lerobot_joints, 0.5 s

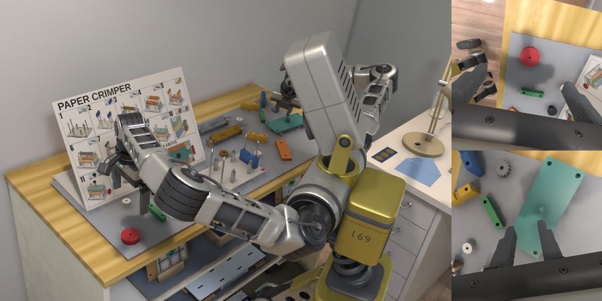R joints 18 107 -29 107 -103 70 -85, 361 -567 86, 19 -38 -90, -97 -22 -11, 32. L joints 127 38 -124 88 -61 83 -72, 486 223 169, 0 0 -100, 93 -36 0, 110. Torso joints 327. Base. Camera -97 1053 1016, 31 -77 -56, -89 -44 10
{"right_j1.pos": 18.4, "right_j2.pos": 107.1, "right_j3.pos": -29.4, "right_j4.pos": 107.2, "right_j5.pos": -102.8, "right_j6.pos": 69.9, "right_j7.pos": -84.9, "right_grip.pos": 29, "left_j1.pos": 127.4, "left_j2.pos": 37.8, "left_j3.pos": -124.0, "left_j4.pos": 87.7, "left_j5.pos": -60.8, "left_j6.pos": 83.2, "left_j7.pos": -72.0, "left_grip.pos": 100, "t1.pos": 327.2, "forward.pos": 0.0, "left.pos": 0.0, "turn_left.pos": 0.0}

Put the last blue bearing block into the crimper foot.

{"right_j1.pos": 24.6, "right_j2.pos": 77.8, "right_j3.pos": -11.7, "right_j4.pos": 85.8, "right_j5.pos": -130.3, "right_j6.pos": 86.4, "right_j7.pos": -112.5, "right_grip.pos": 29, "left_j1.pos": 127.4, "left_j2.pos": 37.8, "left_j3.pos": -124.0, "left_j4.pos": 87.6, "left_j5.pos": -60.8, "left_j6.pos": 83.2, "left_j7.pos": -72.1, "left_grip.pos": 100, "t1.pos": 327.1, "forward.pos": -0.1, "left.pos": 0.0, "turn_left.pos": 0.0}
